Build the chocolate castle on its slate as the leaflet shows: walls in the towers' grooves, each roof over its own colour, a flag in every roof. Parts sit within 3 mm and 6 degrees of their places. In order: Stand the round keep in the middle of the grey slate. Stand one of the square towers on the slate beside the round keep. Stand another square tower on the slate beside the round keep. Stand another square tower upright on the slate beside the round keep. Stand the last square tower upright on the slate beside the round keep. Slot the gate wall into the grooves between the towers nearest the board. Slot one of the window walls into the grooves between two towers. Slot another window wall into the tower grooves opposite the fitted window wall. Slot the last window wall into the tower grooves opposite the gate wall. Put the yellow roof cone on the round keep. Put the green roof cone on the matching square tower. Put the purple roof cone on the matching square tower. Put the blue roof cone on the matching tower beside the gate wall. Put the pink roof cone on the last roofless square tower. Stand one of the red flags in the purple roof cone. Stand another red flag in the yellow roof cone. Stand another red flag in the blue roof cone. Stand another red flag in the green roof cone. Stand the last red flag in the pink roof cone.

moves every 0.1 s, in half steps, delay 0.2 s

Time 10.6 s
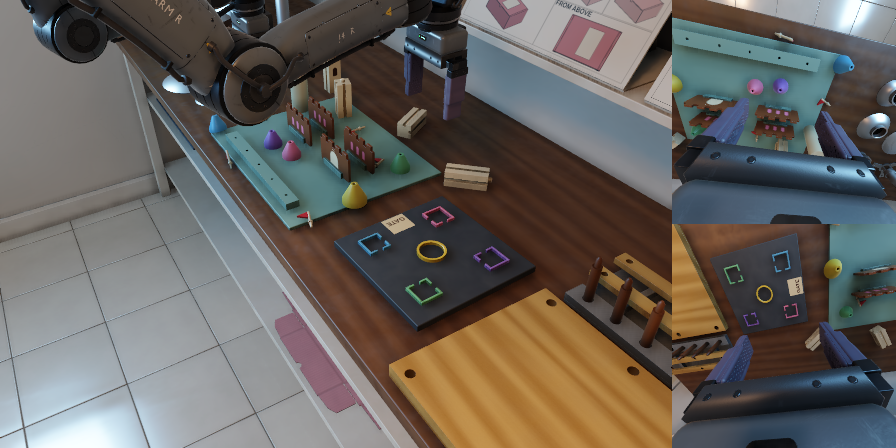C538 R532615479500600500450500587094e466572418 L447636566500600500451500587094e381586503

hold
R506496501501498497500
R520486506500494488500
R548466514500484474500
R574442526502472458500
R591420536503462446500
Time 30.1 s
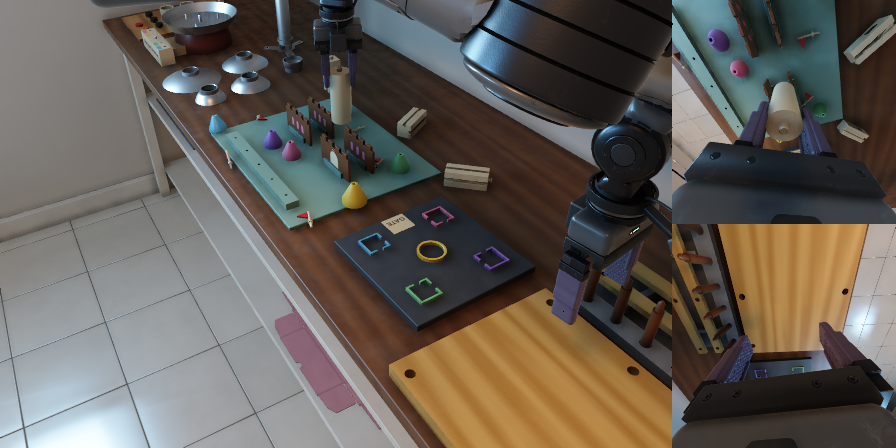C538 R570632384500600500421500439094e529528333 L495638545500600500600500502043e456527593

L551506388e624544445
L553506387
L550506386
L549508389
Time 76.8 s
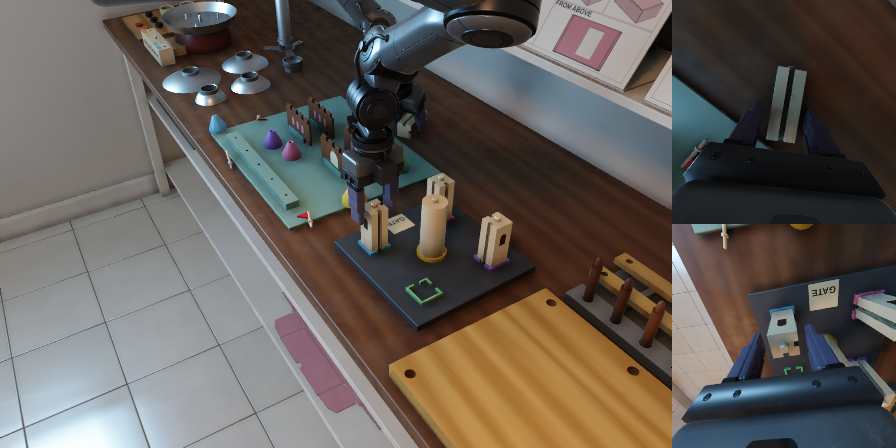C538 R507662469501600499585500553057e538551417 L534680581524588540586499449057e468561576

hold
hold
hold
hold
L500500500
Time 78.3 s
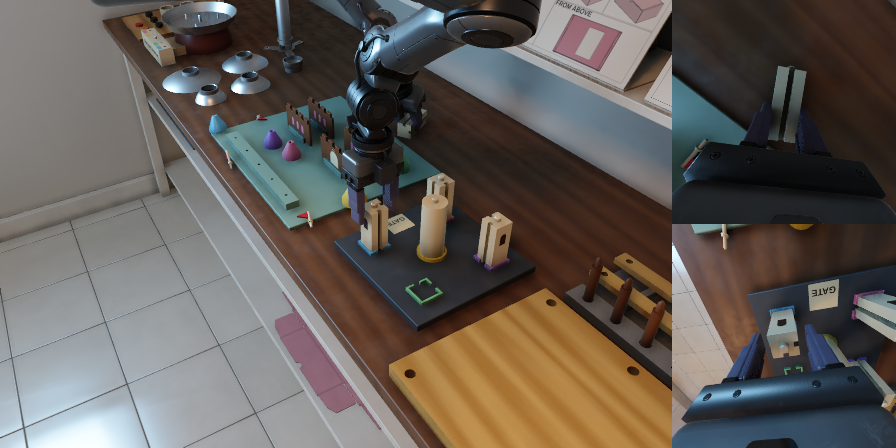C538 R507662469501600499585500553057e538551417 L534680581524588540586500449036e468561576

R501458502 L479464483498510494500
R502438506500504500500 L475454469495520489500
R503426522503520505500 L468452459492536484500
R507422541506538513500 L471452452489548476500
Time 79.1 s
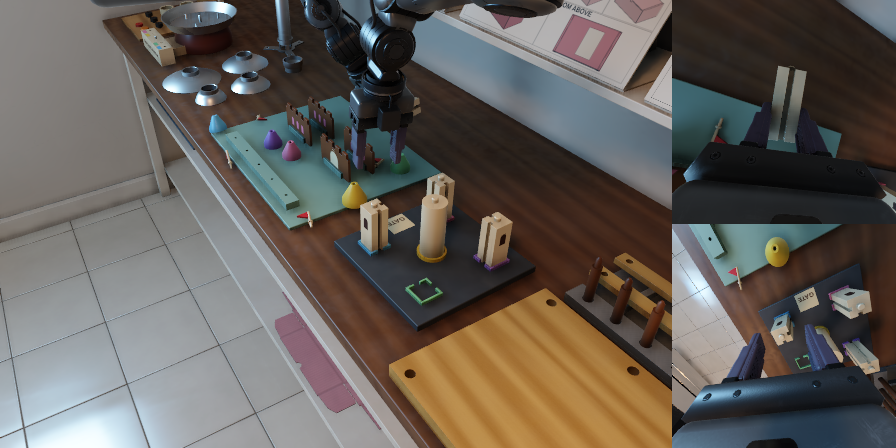C538 R510636481489599507598510517057e543541413 L523662565557581513552477417036e449544589

R519430581502564529500 L471452445500550460500
R517434577500560529500 L472452442502548458500
R517440570499552527500 L472450442502544456500
R515448560498544523500e498484525 L471450440503544453500
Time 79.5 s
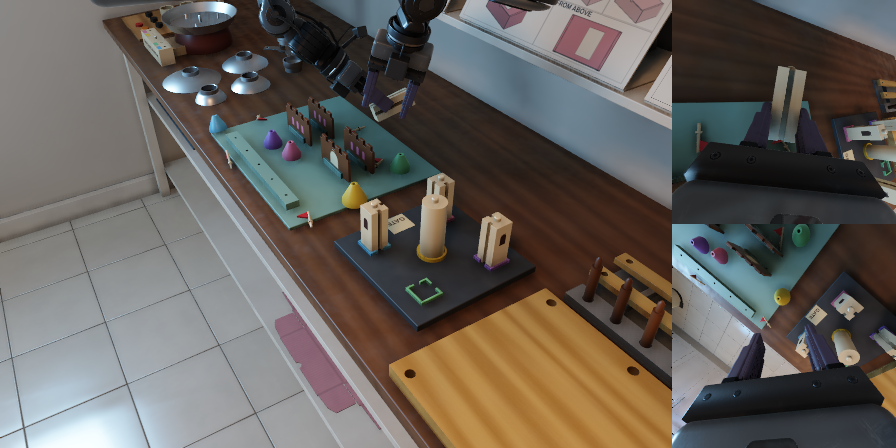C538 R514620499473595518590531470057e543540416 L517652553579561488510468406036e442543590

R512458547498530516500e502468525 L470452439504542452500
R510464537499518510500 L471452438505538449500
R505476523499508506500 L470452436506534446500
R503488512499504503500 L470452436506532446500
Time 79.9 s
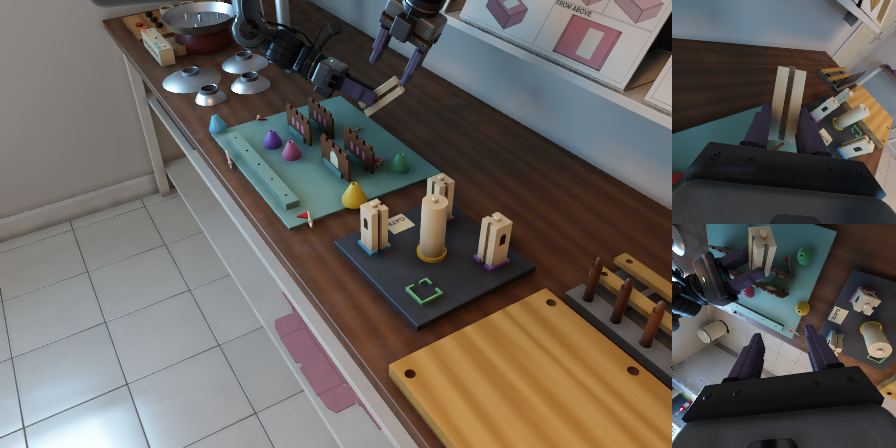C538 R517610511466591524575542448057e542535421 L509639538588527461466477409036e441548587

L476452437504528447500
L482456440503522453500e491544472
R500500500 L496466443501514468500e485530481
L511476450500508481500e488516489
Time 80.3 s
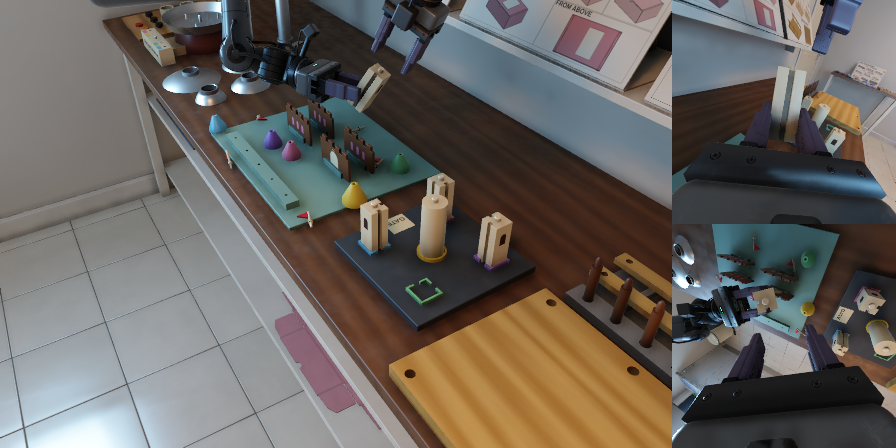C538 R517609512465591524574542448057e542535422 L505630526584499446446495416036e440558582

L525484462501504490500e498508494
L527492473
L521496484
L512498492
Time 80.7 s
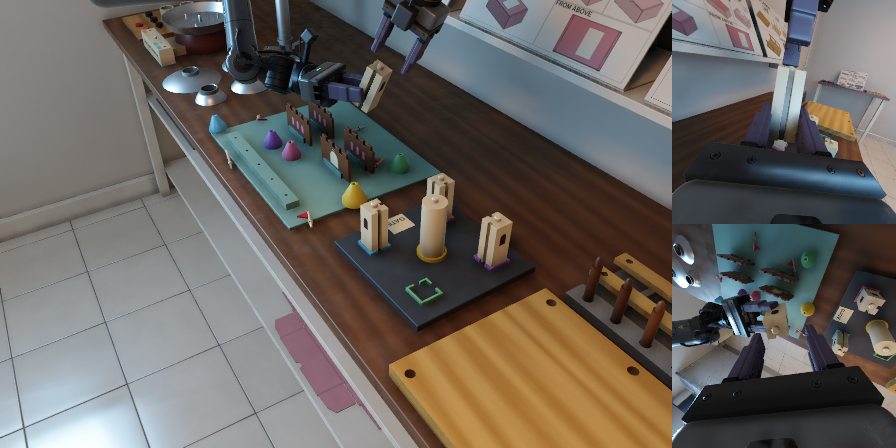C538 R517609512465591524574542448057e542535422 L510626517582492443443500418035e439560580

L505500497
hold
hold
hold
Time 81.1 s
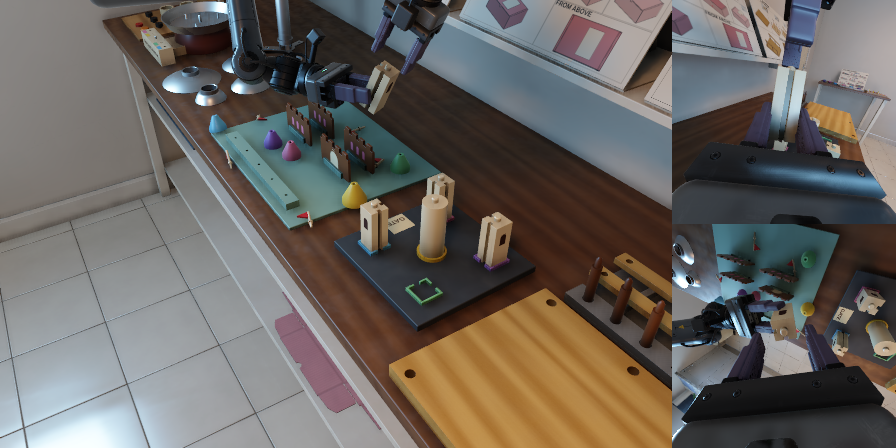C538 R517609512465591524574542448057e542535422 L511626517582493443442500418035e440561580

hold
R498506501499498498500
R497512502
R493524507499498498500
R489532509499498498500
R488532510499498498500
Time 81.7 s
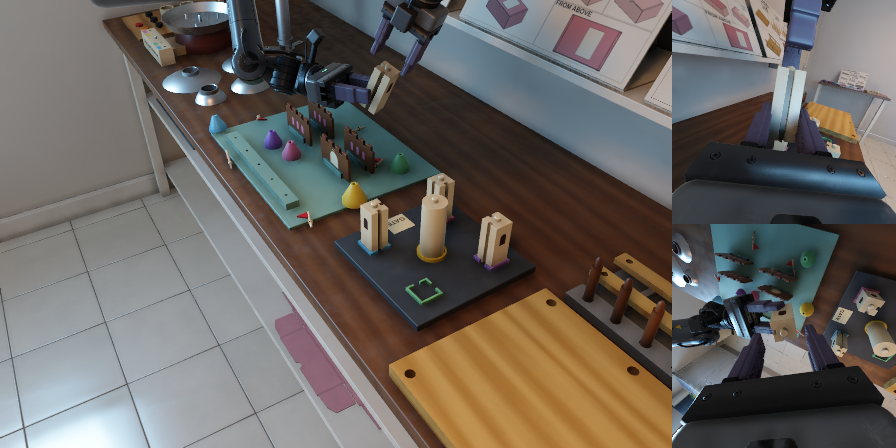C538 R517611512466591524575541448057e541535424 L511626517582493443442500418035e440561580

R490528507
R493516504
R497508502
hold
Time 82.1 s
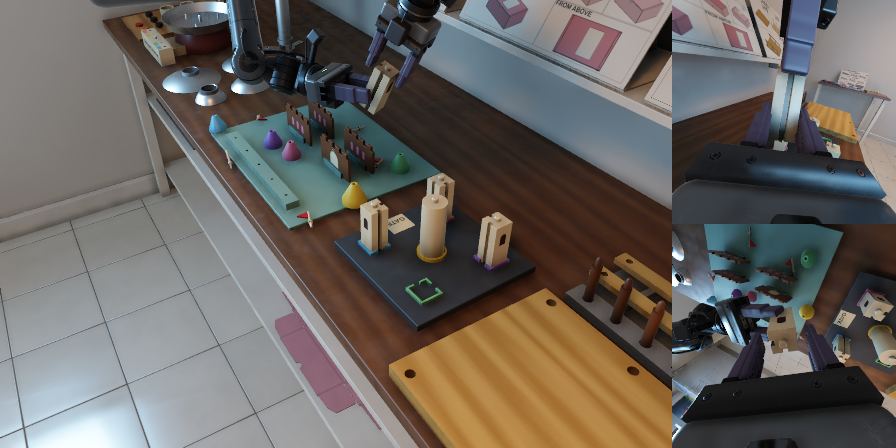C538 R514617514467592522576540449057e539538427 L511626517582493443442500418035e440561580

hold
R500500500500500500474
hold
hold
hold
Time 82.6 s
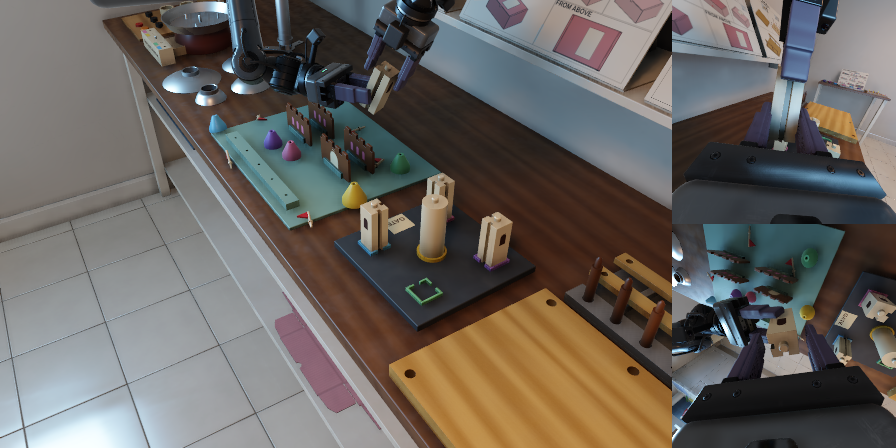C538 R514618514467592523576540449056e539538427 L511626517582493443442500418035e440561580

hold
hold
hold
R500500500500500500494
hold
hold
L500500500500500500521
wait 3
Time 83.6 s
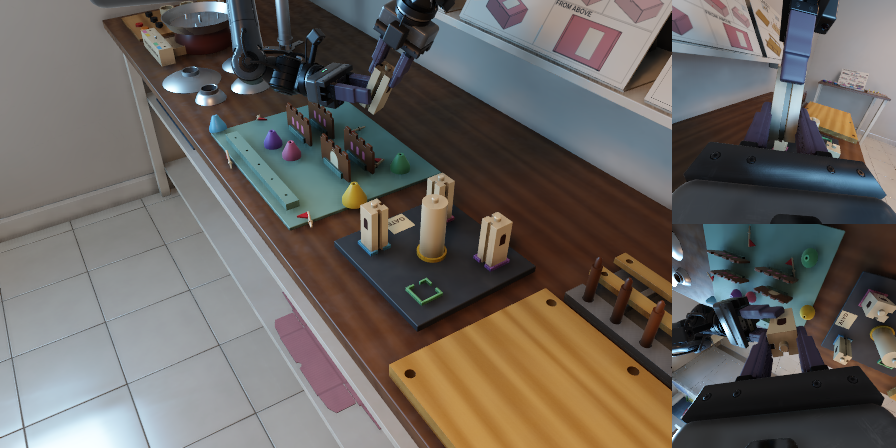C538 R514618514467591523576540449036e539538427 L511626517582493443443500418035e440561580

hold
hold
hold
hold
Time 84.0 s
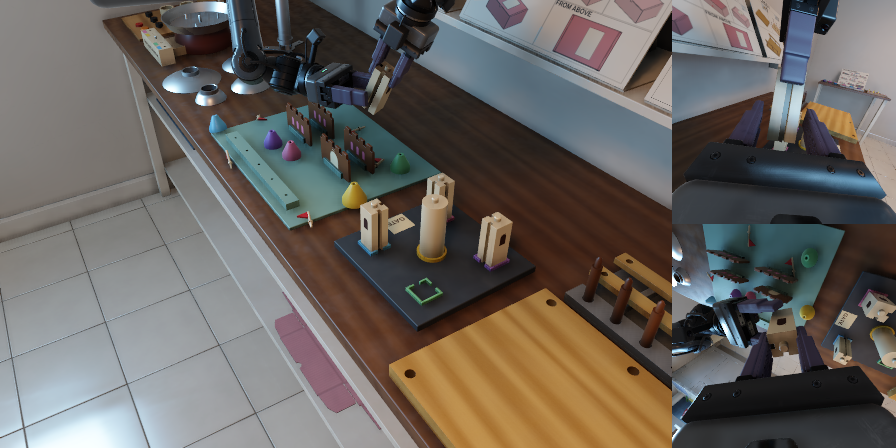C538 R514618514467592522576540449035e539538427 L511626517582493443443500418056e440561580

R503490498
R507480496
R513462491
R519446485e520462480
R527438468498504501500e529450464
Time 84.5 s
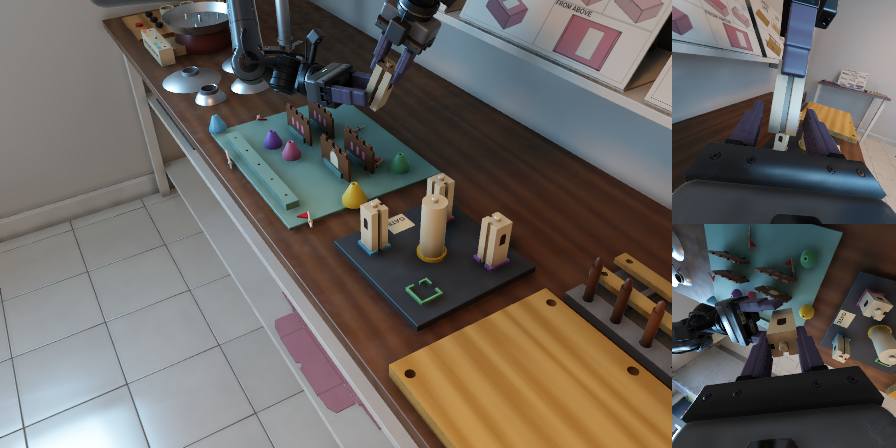C538 R515613513467592523576540449035e540536425 L511626517582493443443500418056e440561580

R528444448494512502500e533446452
R523476425487530502500e531468437
R516510411478550503500e525482429
R511532400472566504500e519498430
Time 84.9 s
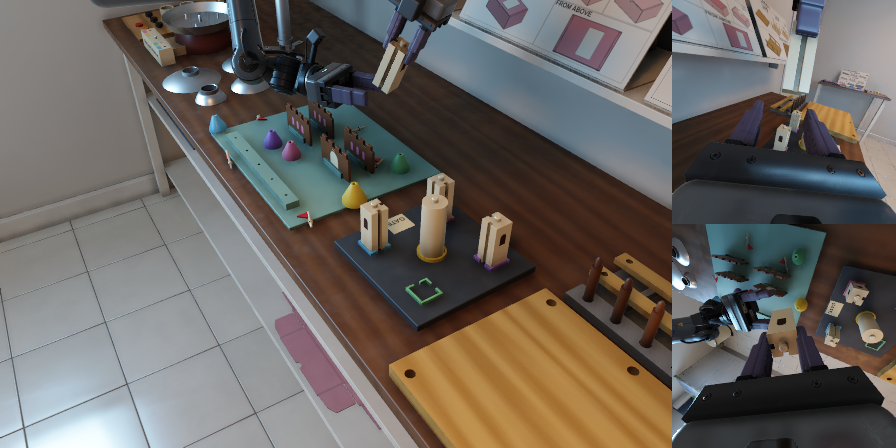C538 R521603502469593522569537438035e547526415 L511626517582493443443500418056e440561580

R512542394471574502500e512516427
R511548395471576500500
R509552396473578499500
R508552402476578499500e502508437
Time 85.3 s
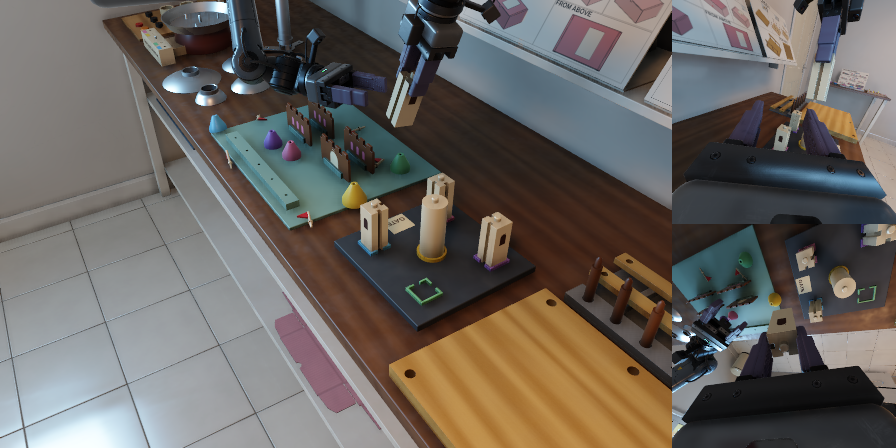C538 R524612479478596516525521405035e550529398 L511626517582493443442500418056e440561580

R508556402477578498500e500504441
R509560404480580494500
R507564407481580493500
R505564416484576494500
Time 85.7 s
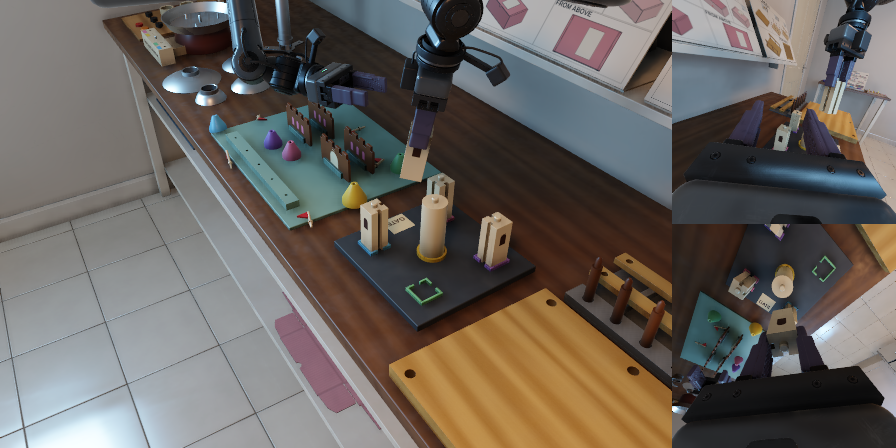C538 R526625458488599509466505406035e549533384 L511626517582493443442500418056e440561580

R506564425487570492500
R503562438490558492500
R503560453494546494500
R504556469497528495500
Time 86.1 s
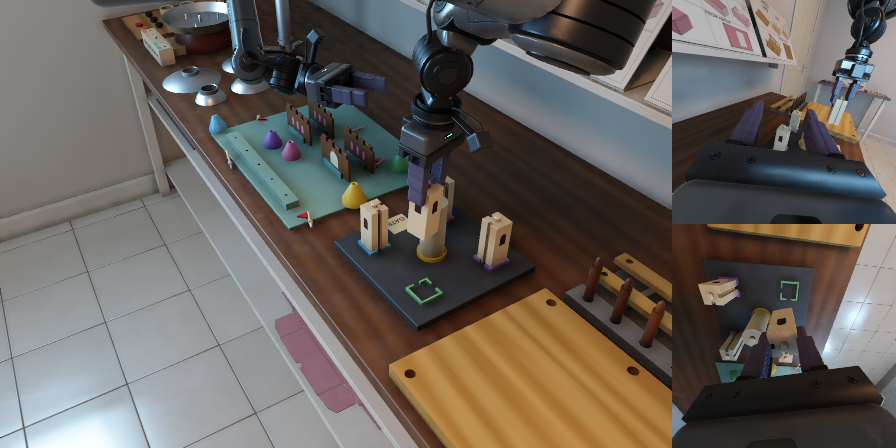C538 R526639441497600503423500436035e545542373 L511626517582493443442500418056e440561580

R501554483498514497500
R501548494
R500542500
R500538500
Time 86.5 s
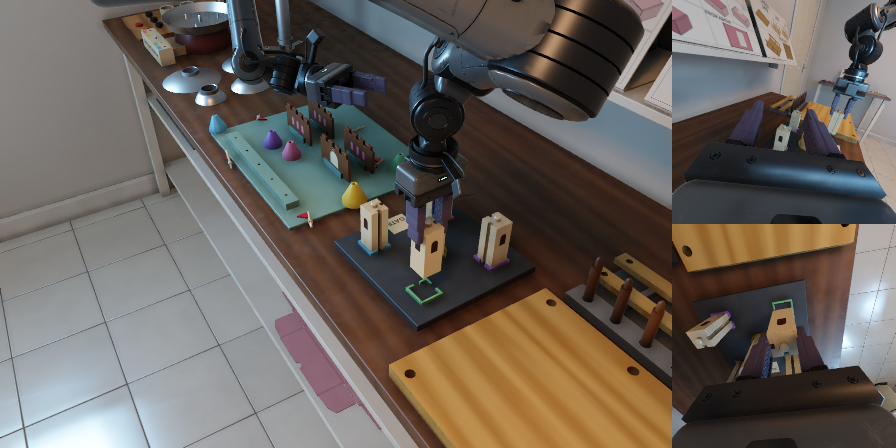C538 R527651436500600501415501447035e541549371 L511626517582493443443500418056e440561580

R500532500
R500520500
R500512500
hold
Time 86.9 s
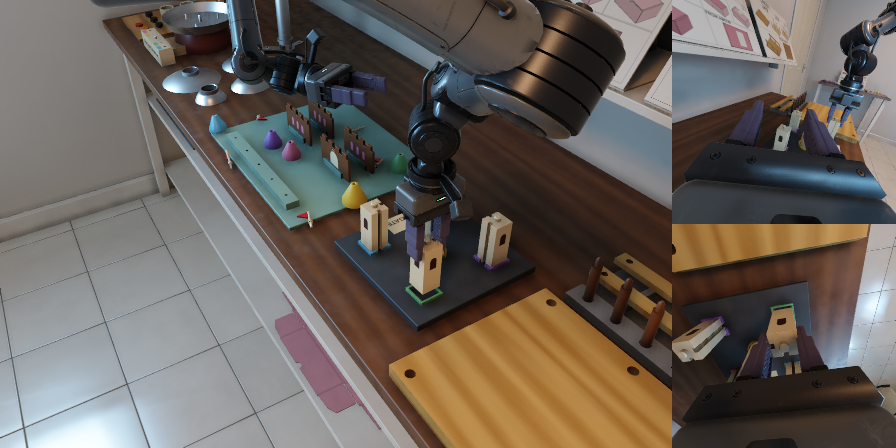C538 R527658436500600501415501447035e540553371 L511626517582493443443500418056e440561580

hold
hold
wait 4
R501502502
R501504502
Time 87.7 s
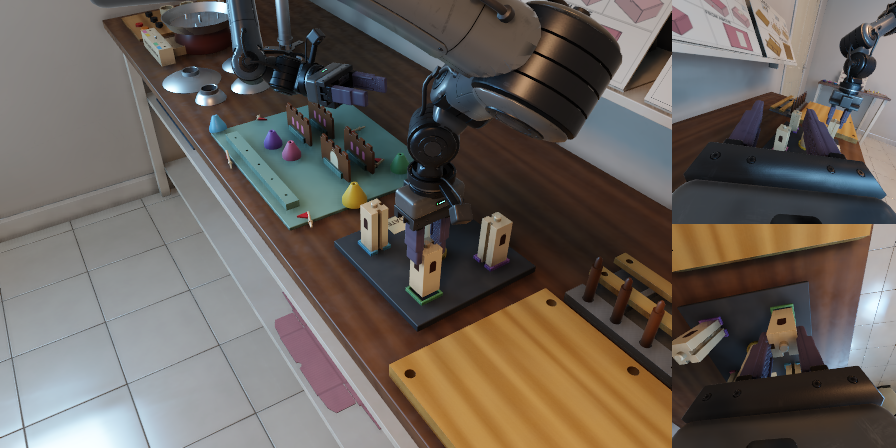C538 R527659436500600501415501447035e540553372 L511626517582493443443500418056e440561580

R501510502
R500516500498500501500
R500516500
R500510500
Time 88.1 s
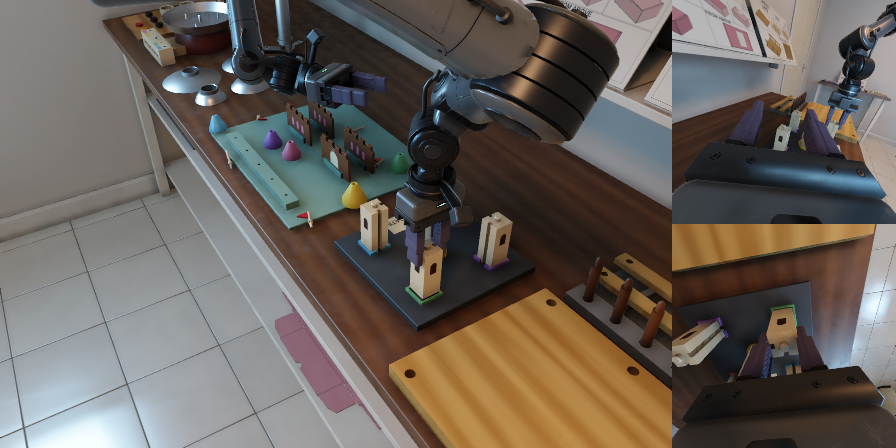C538 R527662437499600501415500447035e539554373 L511626517582493443443500418056e440561580

R500504500
R500502500
hold
hold
R500502500500500500522
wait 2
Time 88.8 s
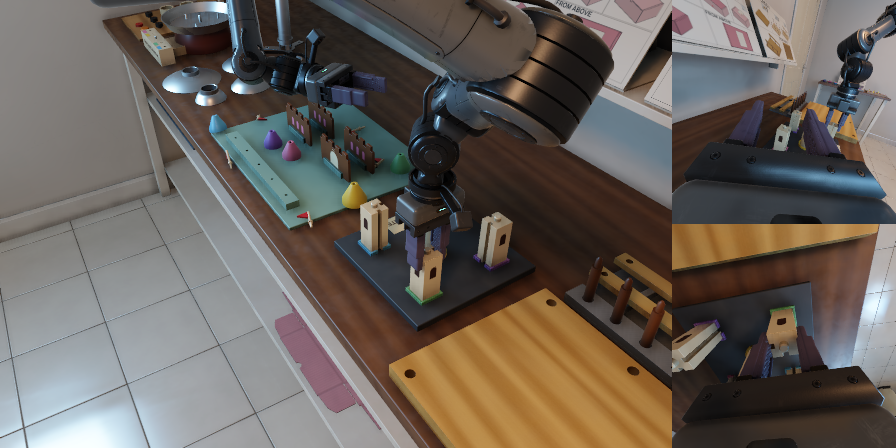C538 R527662437499600501415500447035e539555373 L511626517582493443443500418056e440561580

hold
hold
hold
hold
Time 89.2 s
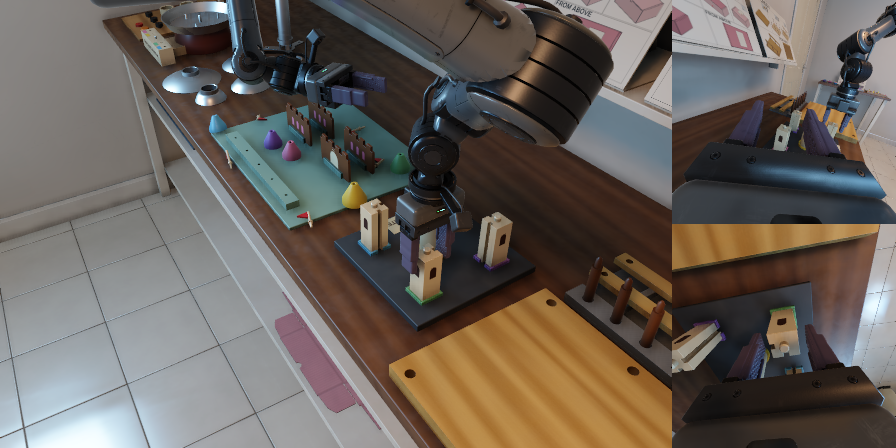C538 R527663437499600501415500447057e539555373 L511626517582493443443500418056e440561580

hold
R500492500 L492502505501500502473
R500480500 L484504513505500504500
R500458500 L480512518515500512500
R503440493500502500500 L480520520527500523500
R507434467500504500500 L478528521537502531500
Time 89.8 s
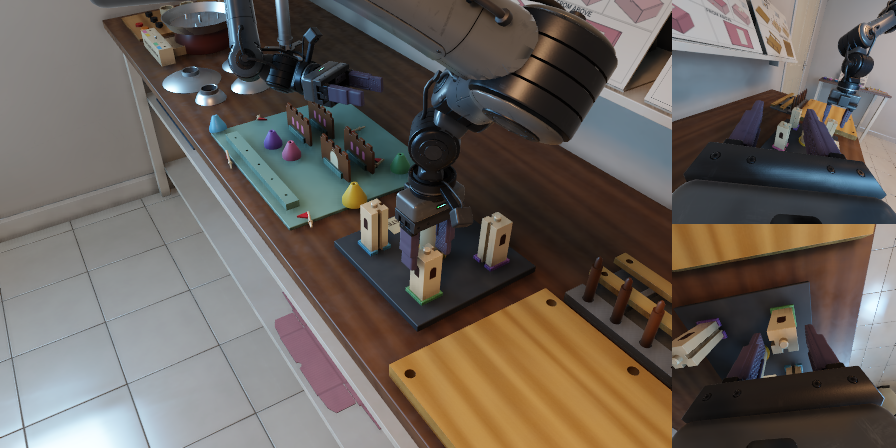C538 R527656437500600501415500447057e540553372 L507628519582503443443503418047e439557582

R508440435500508500500 L476534522542504535500
R512450409500512500500 L475536521542504535500
R515460395498516501500 L475536524541506538500
R513468389498516501500e460452395 L476536522541508538500
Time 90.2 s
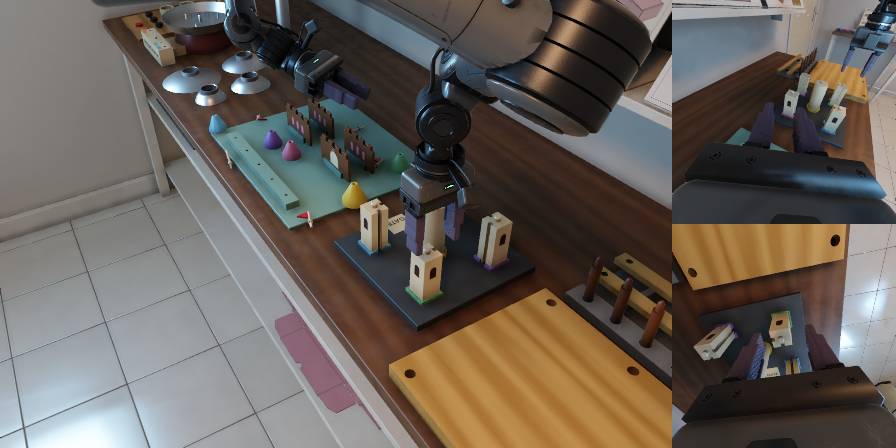C538 R529644424500600501412501452057e539544357 L503635524577536447440511421029e437541590

R515472390500516500500e451450399 L478536524541508538500
R513476391500514500500 L478538524540510539500
R512478397498514501500 L478538524540510539500
R513478410498512501500 L479538523538512540500
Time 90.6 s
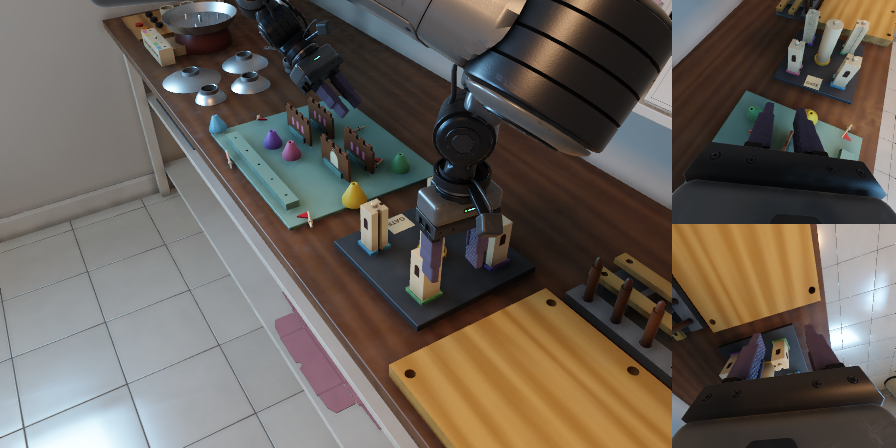C538 R532637397500600501407500464057e528534334 L497644530555574461429516431029e436530593

R512480423500510500500 L478538521536512541500
R509482437500508500500 L480538520536512541500
R506486451 L479538519536514541500
R505490468499502498500 L483536518533514540500
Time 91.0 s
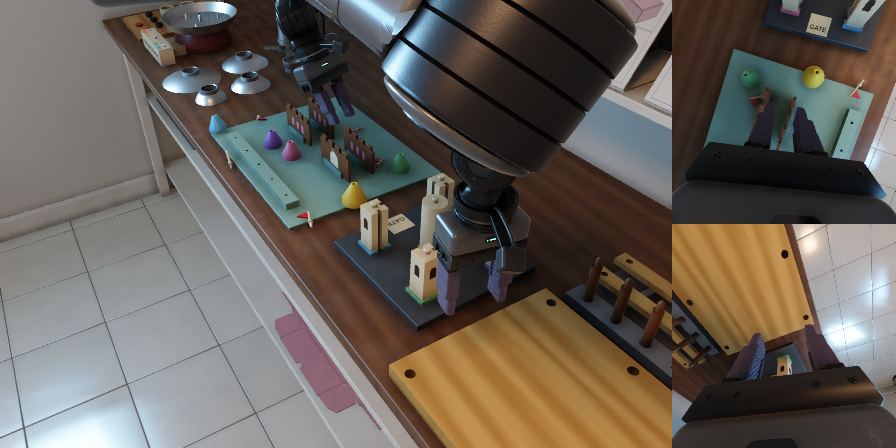C538 R535633383500600501404500471057e516527321 L492651534530593478420512441029e441532593

R504494483 L485536517530512538500
R501498494 L489538512521508529500
R501500497 L496536505511504517500e549536480
L498528501505500508500
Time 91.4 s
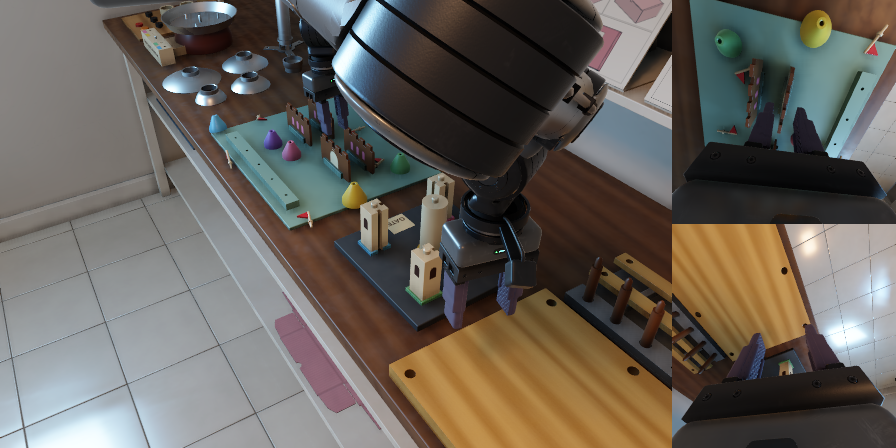C538 R535632378500600500404500471057e512525318 L489660538502600498413501450029e453542590

L500518500
L497510499
hold
hold
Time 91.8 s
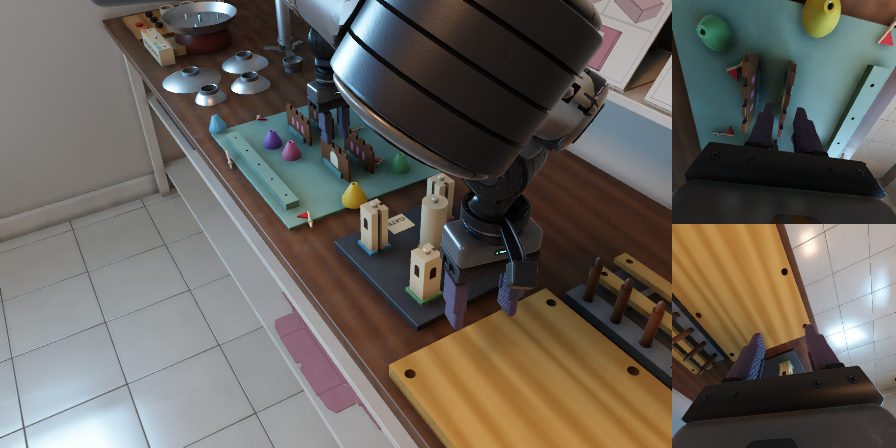C538 R535632378500600500404500471057e512525318 L489663538500600500413500450029e457545588

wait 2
L500508500
L500516500
L499528498501502502500
L499534498
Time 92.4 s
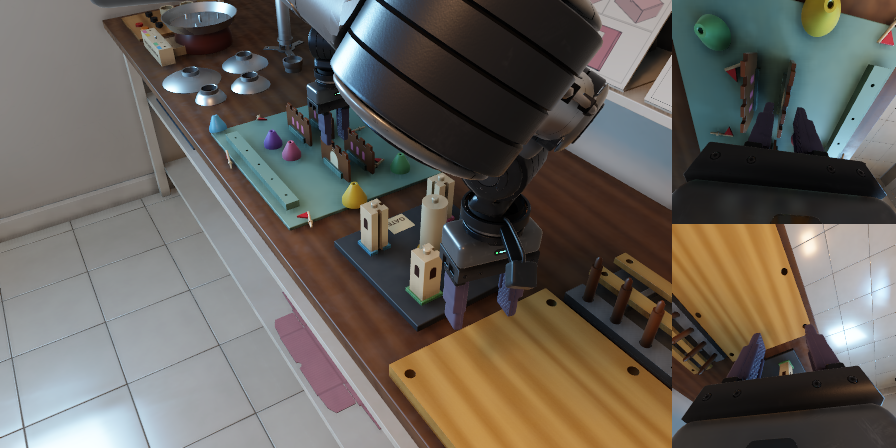C538 R535632378500600500404500471057e512525318 L489665538500600500413500450029e458546587

L499526498
L500512500
L500504500
hold
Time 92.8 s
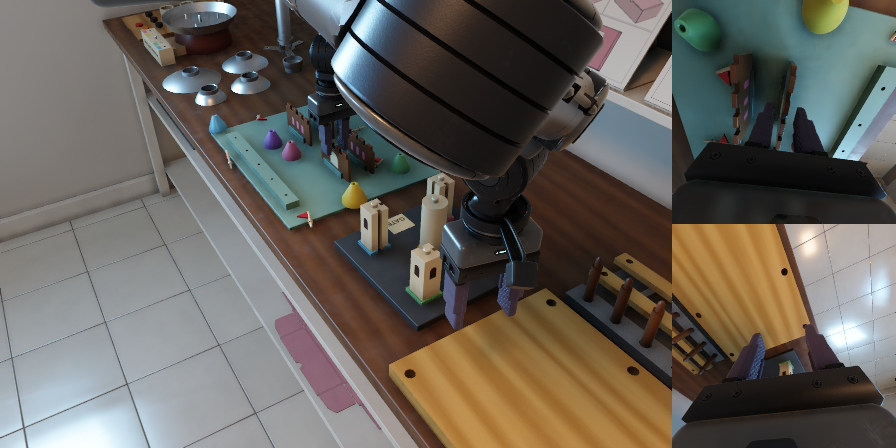C538 R535632378500600500404500471057e512525318 L489671538499600501413500451029e459549585

hold
L501500502500500500471
hold
hold
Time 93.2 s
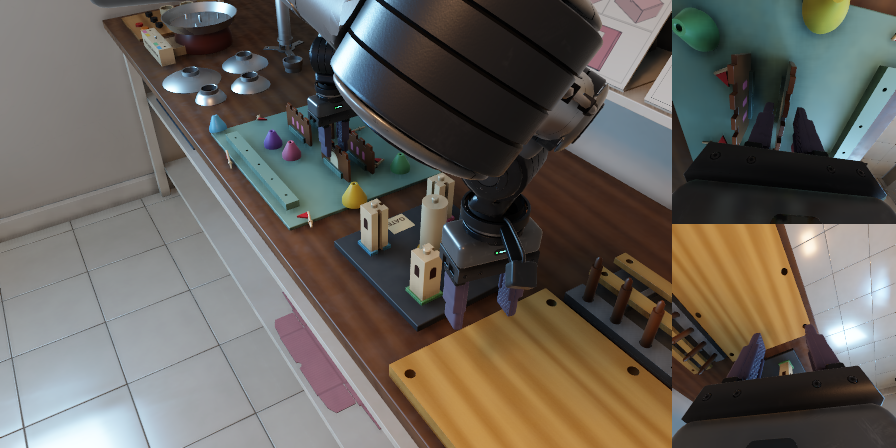C538 R535632378500600500404500471057e512525318 L489671538499600500413500451029e459549585

hold
hold
hold
hold
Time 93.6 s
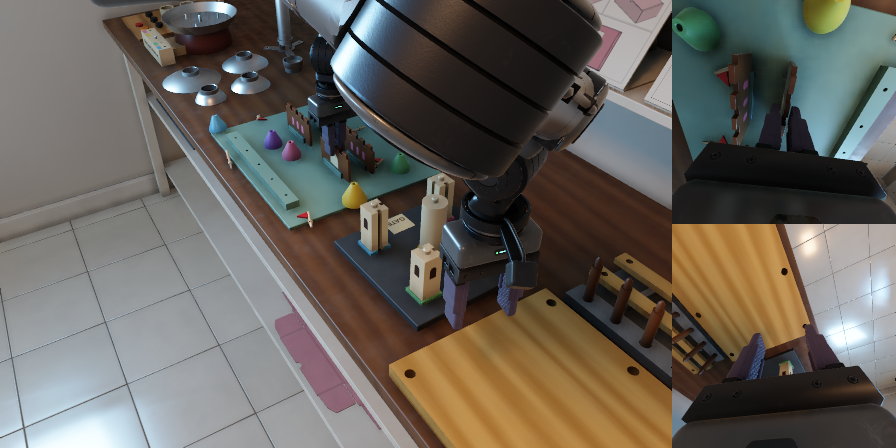C538 R535632378500600500404500471057e512525318 L489671538499600500413500451006e459549585

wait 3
L500490500
L501478497
L506456491500496500500
L515438479500486500500
